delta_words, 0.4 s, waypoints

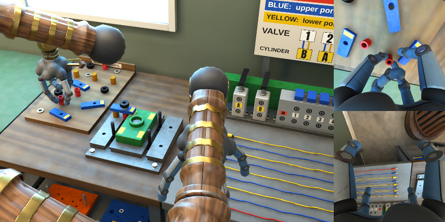R 71 730 660, 0 100 0, -34 0 94, 195, tips 0 -110 179, 109 0 179, 0 109 179, -109 0 179. L -445 890 1270, 0 100 0, 68 0 -73, 0, tips 0 45 179, 19 1 184, 0 26 113, -19 0 184. Base. Camera 952, -2 61 79, 100 3 0

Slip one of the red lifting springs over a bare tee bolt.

R right 0 tipaway 0 L right 43 up 62 near 18 cw 1t500500500i492500497m500500500r508500497 B500500500
